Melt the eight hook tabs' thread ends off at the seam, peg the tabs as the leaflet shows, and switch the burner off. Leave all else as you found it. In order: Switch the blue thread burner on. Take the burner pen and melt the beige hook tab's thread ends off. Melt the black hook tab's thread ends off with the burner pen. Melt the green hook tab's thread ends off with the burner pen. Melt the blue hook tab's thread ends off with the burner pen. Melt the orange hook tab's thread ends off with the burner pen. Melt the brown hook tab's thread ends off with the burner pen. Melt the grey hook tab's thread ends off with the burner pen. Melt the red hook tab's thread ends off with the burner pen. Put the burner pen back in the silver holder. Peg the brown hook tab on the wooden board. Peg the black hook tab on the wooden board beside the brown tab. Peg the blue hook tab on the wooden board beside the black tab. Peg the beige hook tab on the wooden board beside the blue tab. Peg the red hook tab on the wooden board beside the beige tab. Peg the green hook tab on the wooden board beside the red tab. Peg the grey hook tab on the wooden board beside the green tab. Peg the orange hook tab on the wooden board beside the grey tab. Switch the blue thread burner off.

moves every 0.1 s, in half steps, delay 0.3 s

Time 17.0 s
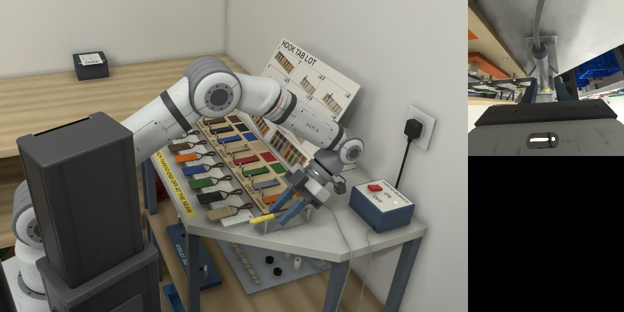C532 R530676463435570471540500408025e492590454

hold
hold
hold
R498478501
R498458501
R494452502502504495500
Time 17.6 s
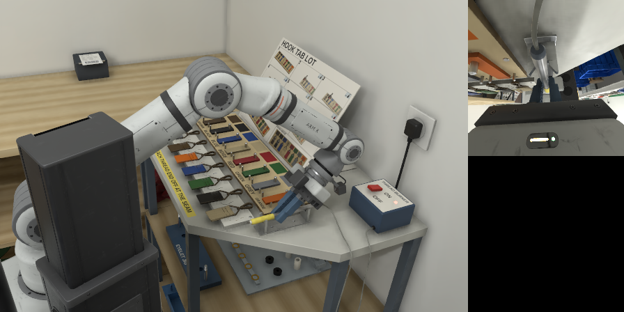C532 R530676463435570471540500408012e492590454

R490458502502506490500
R487470501503510481500
R486480502504516472500
R484486502507518469500
R482488503507516469500
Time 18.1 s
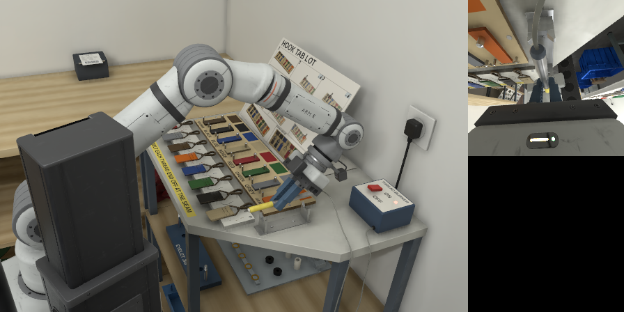C532 R528665463441578477534498406012e485580451

R482488503506516467500
R482486503506518467500
R482486503507518469500
R482486503505516470500
R481486501504516468500
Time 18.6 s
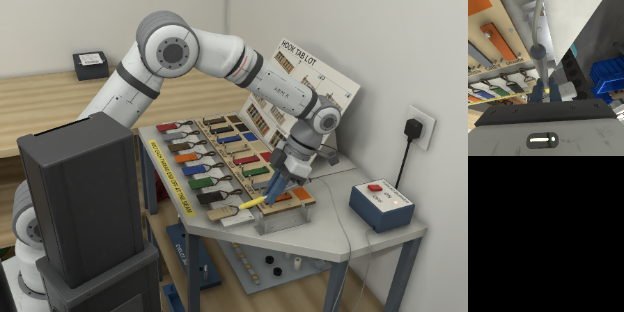C532 R523662464462592489519496402012e469564445

R483486501506518467500
R487490501507518469500
R490498502506516472500
R490514502503510481500
R489524500501504491500
